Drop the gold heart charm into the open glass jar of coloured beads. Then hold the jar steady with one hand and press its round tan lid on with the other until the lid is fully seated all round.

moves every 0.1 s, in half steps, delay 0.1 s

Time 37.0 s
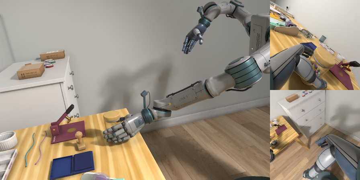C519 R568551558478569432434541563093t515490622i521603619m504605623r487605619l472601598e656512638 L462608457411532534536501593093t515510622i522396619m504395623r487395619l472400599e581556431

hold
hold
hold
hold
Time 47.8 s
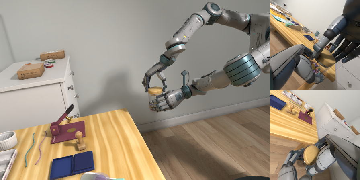C519 R511588505500600500402500522065t515505622i521586623m504585623r488581620l473584606e594512560 L511602504416531545547500588062t514493623i520417623m504416623r487417620l472421607e581553432

Rt503540491i499477499m500489498
Rt504541489i499473498m501485498r500496500l500497501
Ri499472497m501484498l500496501
hold
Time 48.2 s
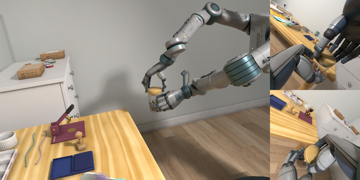C519 R511588505500600500402500522062t515509623i521587623m504586623r488581620l473582606e594512560 L511602504416531545547500588062t515493623i520417623m504416623r487417620l472421607e581553432

hold
hold
Rt503541488r500494499
R500504500
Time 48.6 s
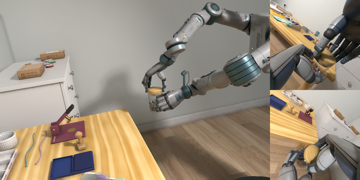C519 R511588505500600500402500522062t516509623i521586623m504586623r488579620l473579607e594512560 L511602504416531545547500588062t514493623i520417623m504416623r487417620l472421607e581553432

R500510500501500503500
R501516498
R503520499500498504500t502541487r501497500
R502522501
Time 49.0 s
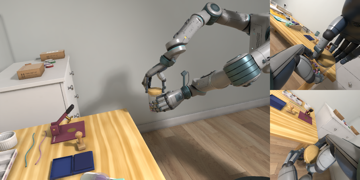C519 R511589505499600500402499522062t516509623i521586623m504585623r487577619l473579607e593512559 L511603504416531545547500588062t513493623i520417623m503416623r487416620l472421607e581553432

R501524503499500502500
R499524502496500498500 Lt506459489i501524498m501514498r501506500l501501500
R499524502497500496500r500498500
R500522500498500495500 Lr502505500
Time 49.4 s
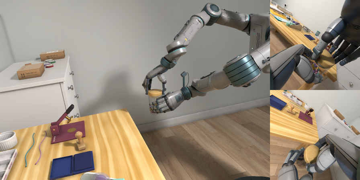C519 R511591505499600498402499521062t516509623i521586623m504585623r487577620l473579607e593513560 L511604504416532544547500589062t510493623i520416623m503415623r486415620l472420607e581554432

R502520501503500495500 Ll501500500
R503518499
R503516499504500502500
hold
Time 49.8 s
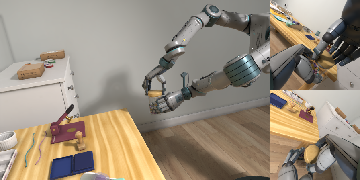C519 R511592505501600499402502522062t515509623i521586623m504585623r487577620l473579607e593514560 L511604504416532544546500589062t509492623i520416623m503414623r487414620l472419607e581554432

hold
R502518501502498501500
hold
hold
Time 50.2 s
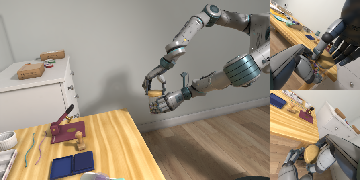C519 R511592505500600499402500521062t515509623i521586623m504585623r487577620l473579607e593514560 L511604504416532544546500589062t509492623i520416623m503414623r487414620l472419607e581554432

hold
hold
hold
hold
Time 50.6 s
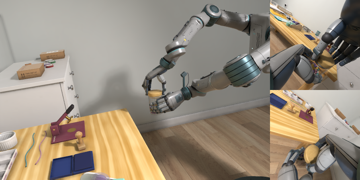C519 R511592505500600500402500521062t515509623i521586623m504585623r487577620l473579607e593514560 L511604504416532544546500589062t509492623i520416623m503414623r487414620l472419607e581554432

hold
hold
hold
hold
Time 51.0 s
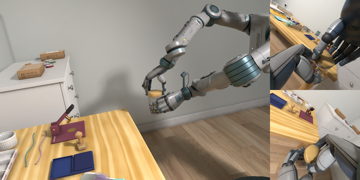C519 R511592505500600500402500521062t515509623i521586623m504585623r487577620l473579607e593514560 L511604504416532544547500589062t509492623i520416623m503414623r487414620l472419607e581554432

R503506499
R503496499
R502490501
R500490500
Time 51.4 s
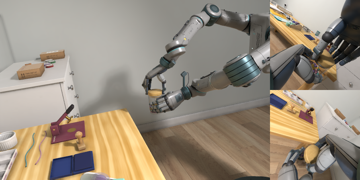C519 R511590505500600500402500521062t515509623i521586623m504585623r487577620l473579607e593513560 L511603504416531544547500588062t510492623i520416623m503414623r488414620l473419607e581554432

R500492500 L502492501t505459489i500525497r500505500l500502500
R501494498
hold
R500498500
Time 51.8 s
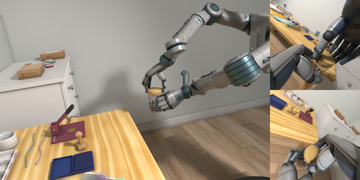C519 R511588505500600500402500521062t515509623i521586623m504586623r487577620l473579607e593512560 L511602504416531545547500588062t512493623i521416623m504415623r488415620l473420607e581553431

R500498500 Lt503459489l500500501
hold
hold
Lt502459489i500524498l501501500
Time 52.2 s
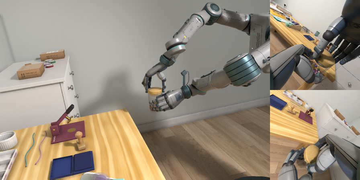C519 R511588505500600500402500521062t515509623i521586623m504586623r487577620l473579607e593512560 L511602504416531545547500588062t512493623i521416623m504415623r488415620l473420607e581553431

hold
hold
Lt501459489l501500500
Rt504541487r501497499
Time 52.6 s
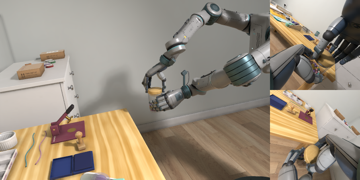C519 R511588505500600500402500521062t515509623i521586623m504586623r487577620l473579607e593512560 L511602504416531545547500588062t512493623i521416623m504415623r488415620l473420607e581553431

hold
Lt500459489l500501500
Rr500495499
hold
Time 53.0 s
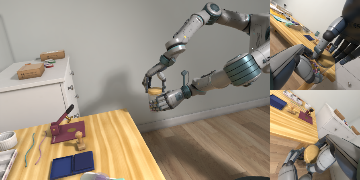C519 R511588505500600500402500521062t516509623i521586623m504585623r487577619l473579607e593512560 L511602504416531545547500588062t511492623i521416623m504415623r488414620l474420607e581553431

Lt500460489r501505500l500499500
hold
hold
Ll499501500
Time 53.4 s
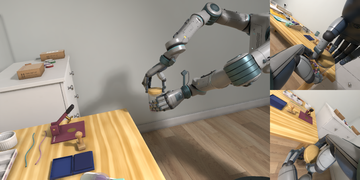C519 R511588505500600500402500521062t516509623i521586623m504585623r487577619l473579607e593512560 L511602504416531545547500588062t511492623i521416623m504414623r488414620l474418606e581553431

hold
hold
Ll500498500
Ll500502501
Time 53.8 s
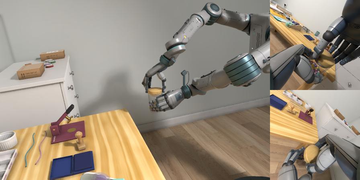C519 R511588505500600500402500521062t516509623i521586623m504585623r487577619l473579607e593512560 L511602504416531545547500588062t510492623i521416623m504414623r488414620l473419606e581553431

Lt500460489l500499500
Ll500501500
Ll500502500
Ll500501500
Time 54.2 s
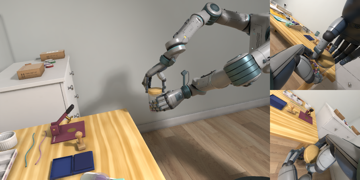C519 R511588505500600500402500521062t516509623i521586623m504585623r487577619l473579607e593512560 L511602504416531545547500588062t510492623i521416623m504414623r488414620l473419606e581553431

Ll500498500
Ll500501501
Ll500498500
Rt502541487r501497500 Lr500505500l500501500
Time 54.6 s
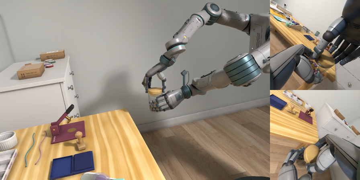C519 R511588505500600500402500521062t516509623i521586623m504585623r487577619l473579607e593512560 L511602504416531545547500588062t510492623i521416623m504414623r488414620l473418606e581553431

Ll500502500
Ll500501500
Ll500498500
Ll500502501
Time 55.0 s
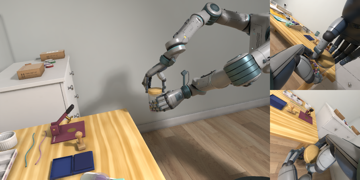C519 R511588505500600500402500521062t516509623i521586623m504585623r487577619l473579607e593512560 L511602504416531545547500588062t510492623i521416623m504414623r488414620l473419606e581553431

Ll500498500
Ll500501500
Ll500502500
Ll500501500
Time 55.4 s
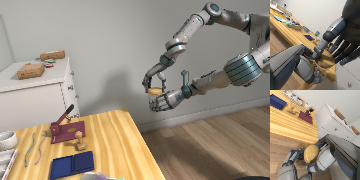C519 R511588505500600500402500521062t516509623i521586623m504585623r487577619l473579607e593512560 L511602504416531545547500588062t510492623i521416623m504414623r488413620l473418606e581553431

Ll500498500
Ll500502501
Ll500498500
Ll500501500
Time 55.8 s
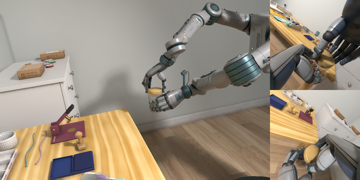C519 R511588505500600500402500521062t516509623i521586623m504585623r487577619l473579607e593512560 L511602504416531545547500588062t510492623i521416623m504414623r488413620l473418606e581553431

Ll500502500
Ll500501500
Ll500498500
Rt500531494i500481499m500489498r501498500 Ll500502501
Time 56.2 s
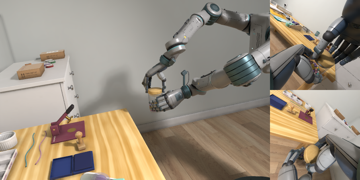C519 R511588505500600500402500521062t516509623i521586623m504585623r487577619l473579607e593512560 L511602504416531545547500588062t510492623i521416623m504414623r488413620l473419606e581553431

R498500499t500509499i500494500m500497499r500499500 Ll500498500
R500502500t500499500i500501500m500501500r500501500l500501500 Ll500501500
R500502500t500497499i500504500m500504500r500504500l500504499 Ll500502500
Rt500495499i500504500m500506500r500507500l500506498 Lm500516497l500501500
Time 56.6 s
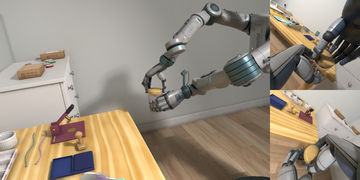C519 R511589505500600500402500521066t516506623i521587622m503586623r487578620l472580607e593513560 L511602504416531545547500588062t508492623i521416623m504414623r488413620l473418606e581553431

Rt500484498i500514497m501518500r500523500l501518494 Lt503461489l500498500
Rt500482498m501514500r500523499l500519492 Lt505460489l500497499
Rt500490499m500508500r500516499l499513494
Rt500499500i500502499 Li499524498l500501500
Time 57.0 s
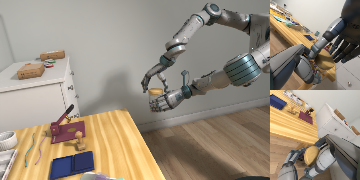C519 R511589505500600500402500521093t515490621i521600620m504602623r487600620l473598600e593513560 L511602504416531545547500588061t506492622i521416623m504414623r488412620l473415606e581553432

Rt500504501 Lt507460490
Rl500499501
Rl500500501 Lt508460489l499498500
Rl500499501
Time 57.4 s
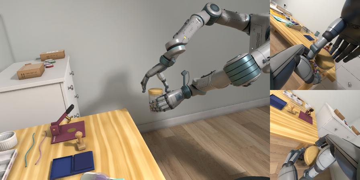C519 R511589505500600500402500521093t515492622i521601620m504602623r487603619l472600599e593513560 L511602504416531545547500588062t507492623i521416623m504414623r488413620l473416606e581553432

hold
Li499524497l500501500
hold
Rl500501500
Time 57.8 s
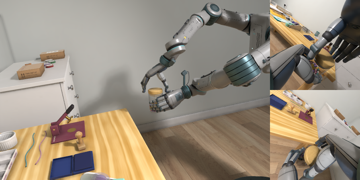C519 R511589505500600500402500521093t515493622i521601620m504602623r487603619l472599600e593513560 L511602504416531545547500588062t508492623i521416623m504414623r488413620l472415605e581553432

Lt507460489l500498500
hold
hold
Ll500501500
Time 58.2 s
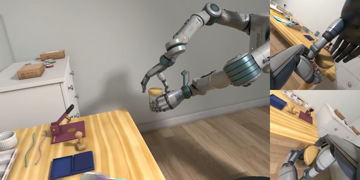C519 R511589505500600500402500521093t515493622i521601620m504602623r487603619l472600600e593513560 L511602504416531545547500588062t510492623i520416623m504414623r488414620l472414605e581553432

hold
hold
Lt505460489i500524498l500498499
hold
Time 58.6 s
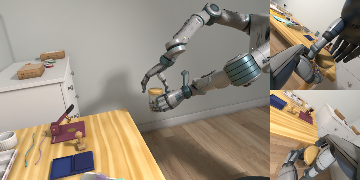C519 R511589505500600500402500521093t515493622i521601620m504602623r487603619l472600599e593513560 L511602504416531545547500588062t510492623i520416623m504414623r488414620l472415605e581553432

Ll500496499
Ll500495499
hold
Lr500505500l500499500
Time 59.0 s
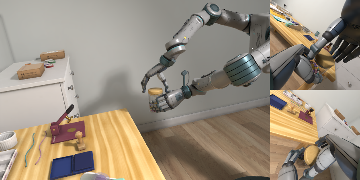C519 R511589505500600500402500521093t515493622i521601620m504602623r487603619l472600599e593513560 L511602504416531545547500588062t510492623i520416623m504414623r488414620l472410604e581553432

hold
hold
Lt504460489l500502501
hold
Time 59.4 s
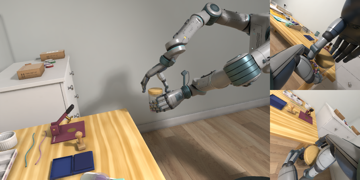C519 R511589505500600500402500521093t515493622i521601620m504602623r487603619l472600599e593513560 L511602504416531545547500588062t510492623i520416623m504414623r488414620l472409604e581553432

hold
Ll500502501
hold
hold
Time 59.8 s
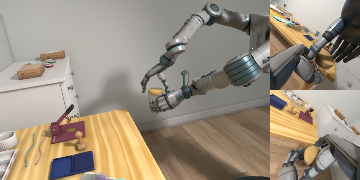C519 R511589505500600500402500521093t515493622i521601620m504602623r487603619l472600599e593513560 L511602504416531545547500588062t510492623i520416623m504414623r488414620l472412604e581553432

Ll500502501
hold
hold
Ll500502501
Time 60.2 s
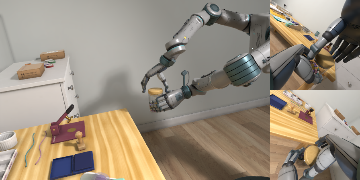C519 R511589505500600500402500521093t515493622i521601620m504602623r487603619l472600599e593513560 L511602504416531545547500588062t510492623i520416623m504414623r488414620l473414605e581553432

hold
hold
Ll500502501
hold
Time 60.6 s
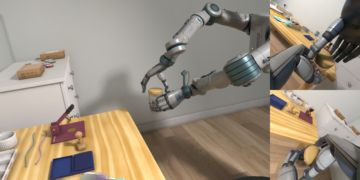C519 R511589505500600500402500521093t515493622i521601620m504602623r487603619l472600599e593513560 L511602504416531545547500588062t510492623i520416623m504414623r488414620l473416606e581553432

hold
Ll500502500
hold
hold
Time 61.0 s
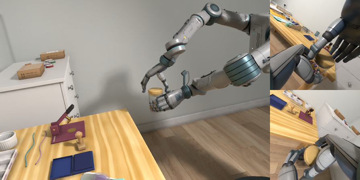C519 R511589505500600500402500521093t515493622i521601620m504602623r487603619l472600599e593513560 L511602504416531545547500588062t510492623i520416623m504414623r488414620l473418606e581553432

Ll500498500
Ll500502501
hold
Ll500501500
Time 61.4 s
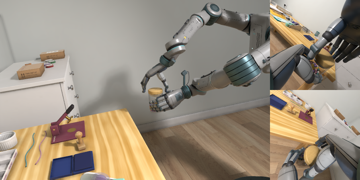C519 R511589505500600500402500521093t515493622i521601620m504602623r487603619l472600599e593513560 L511602504416531545547500588062t510492623i520416623m504414623r488414620l473418606e581553432

Ll500502500
hold
Ll500501500
hold
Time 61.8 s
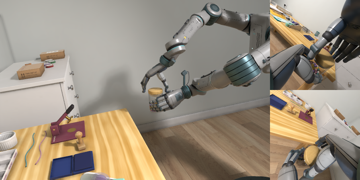C519 R511589505500600500402500521093t515493622i521601620m504602623r487603619l472600599e593513560 L511602504416531545547500588062t510492623i520416623m504414623r488414620l473419606e581553432

hold
hold
hold
hold
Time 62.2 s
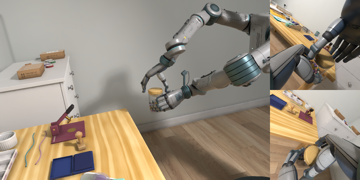C519 R511589505500600500402500521093t515493622i521601620m504602623r487603619l472600599e593513560 L511602504416531545547500588062t510492623i520416623m504414623r488414620l472419606e581553432

hold
hold
R500478500
R501458503
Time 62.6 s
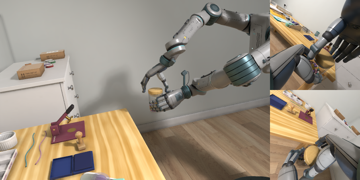C519 R511589505500600500402500521093t515493622i521601620m504602623r487603619l472600599e593513560 L511602504416531545547500588062t510492623i520416623m504414623r488414620l472419606e581553432

R505452512499500506500
R507460524498500512500 L499498497
R507470538495500522500 L486498488
R510482549494500528500 L471498473501498498500
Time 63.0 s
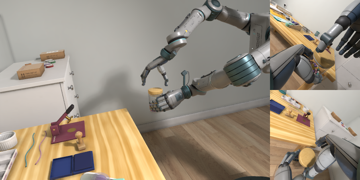C519 R512579509493600499402494521093t515493622i521601620m504602623r487603619l472600599e597503566 L510602504416531545547500588062t510492623i520416623m504414623r488414620l472419606e581553431

R513490552492500532500 L453496457501496498500t503460489l501501500e514500478
R515492553492500532500 L440496443501494498500
R516494554492500532500e525466534 L435496435501494498500
R515494556492500532500 L433494434501494498500
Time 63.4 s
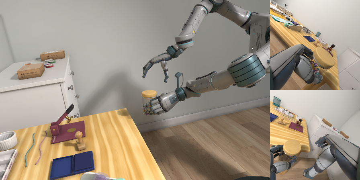C519 R513577518473596494406474522093t515493622i521601620m504602623r487603619l472600599e601497574 L501602496415532543545499589062t509492623i520416623m504414623r488414620l473419606e583553428

R514494555491500534500 L433496434502496496500
R512494554491500534500 L433496434502496496500
R513496548493500530500 L435496435501494498500
R510494540493500526500 L435496435501494498500
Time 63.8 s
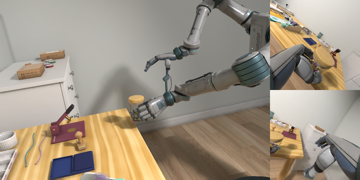C519 R516575531447584488416451524093t515493622i521601619m504602623r487603619l472600599e605493583 L485602480414533540541497591062t509492623i520416623m504414623r488413620l473419606e585551425

R507496529495500518500 L432496436501494498500
R504498518497500510500 L434496437501494498500t505460489e496506507
R502500508499500506500 L442500444501494498500
L453508452501496498500
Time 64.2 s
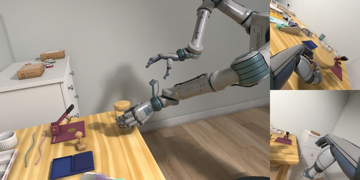C519 R517574537438577485422443526093t515493622i521601619m504602623r487603619l472600599e606493586 L472601467413533537537496593062t509492623i520416623m504414623r488413620l473419606e584551426

R500500500 L464514465501498498500
L476520478
L488518489
L497514496500498500500
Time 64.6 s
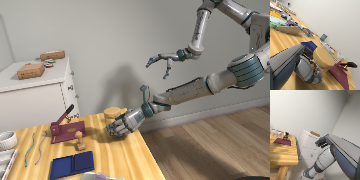C519 R517574537437577486423442526093t515493622i521601619m504602623r487603619l472600599e605493586 L463605459413534536536495593062t509492623i520416623m504414623r488413620l473419606e582553429

L500512500
L500510500
Lt506460489l500502501
L502502501
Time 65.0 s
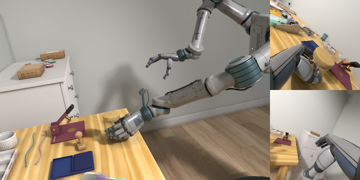C519 R517574537437577486423442526093t515493622i521601619m504602623r487603619l472600599e605493586 L462608458413534535535495593062t509492623i520416623m504414623r488413620l473419606e582555431

Ll500497500
Ll500501500
hold
hold
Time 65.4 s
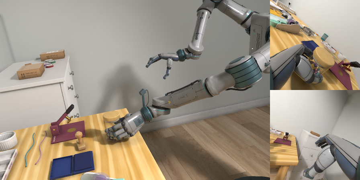C519 R517574537437577486423442526093t515493622i521601619m504602623r487603619l472600599e605493586 L463608458413534535535495593062t510492623i520416623m504414623r488414620l473419606e582555431

Ll500498500
hold
hold
Lt504460489l500501500
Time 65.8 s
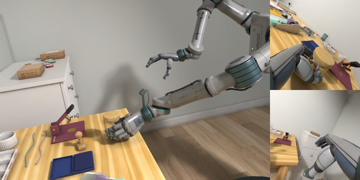C519 R517574537437577486423442526093t515493622i521601619m504602623r487603619l472600599e605493586 L463608458413534535535495593062t510492623i520416623m504414623r488414620l473417606e582555431

hold
hold
Lt504461490i500523498m500514498l499499500
Lt501481498i500511500m500507499r500502500l500499500
